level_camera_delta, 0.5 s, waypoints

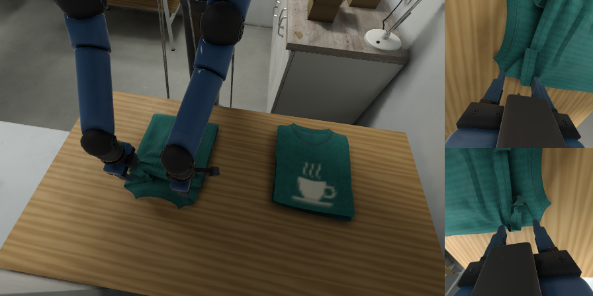R -279 713 330, 3 99 13, -19 14 -97, 58. L -90 708 277, 0 99 11, 18 -10 98, 58. Base. Camera 787, 3 86 51, 100 -3 0

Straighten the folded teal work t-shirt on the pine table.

R500500500500500500500 L510397567483500517500 B500500500
